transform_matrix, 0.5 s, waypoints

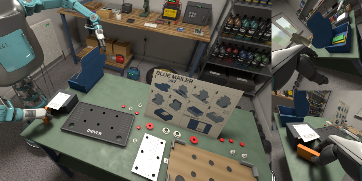R 440 -215 865, -19 32 -93, 85 52 0, 9, tips 15 34 124, 22 58 126, 4 59 125. L 451 416 961, 13 -12 -98, -72 67 -18, 80, tips 15 1 124, 21 -94 126, 4 -94 126. Base. Camera 1009 -492 1540, -19 68 -70, 95 32 6
right matrix: -0.487 0.852 -0.192 0.440 0.790 0.524 0.318 -0.215 0.372 0.003 -0.928 0.865; gripper: 0.009; thumb: 0.015 0.034 0.124; index: 0.022 0.058 0.126; middle: 0.004 0.059 0.125
left matrix: -0.681 -0.722 0.125 0.451 -0.732 0.670 -0.124 0.416 0.005 -0.176 -0.984 0.961; gripper: 0.080; thumb: 0.015 0.001 0.124; index: 0.021 -0.094 0.126; middle: 0.004 -0.094 0.126
base: 0.000 0.000 0.000

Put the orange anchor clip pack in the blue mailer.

right matrix: -0.488 0.852 -0.192 0.433 0.790 0.524 0.318 -0.260 0.371 0.003 -0.929 0.908; gripper: 0.000; thumb: 0.016 0.046 0.121; index: 0.021 0.051 0.123; middle: 0.004 0.055 0.123
left matrix: -0.681 -0.721 0.125 0.451 -0.732 0.670 -0.123 0.416 0.005 -0.176 -0.984 0.961; middle: 0.004 -0.095 0.126
